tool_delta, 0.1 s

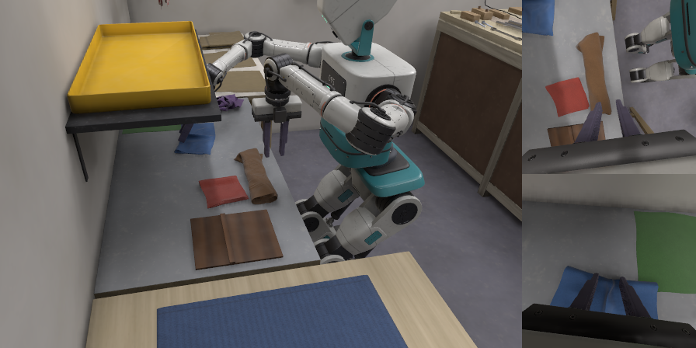R -280 738 1339, -46 89 -4, -9 0 100, 49. L 47 615 1025, -1 100 7, 98 0 21, 33. Base. Camera 756, 1 56 83, 100 -1 0

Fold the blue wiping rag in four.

R500500500500499500493 L500500500 B500500500
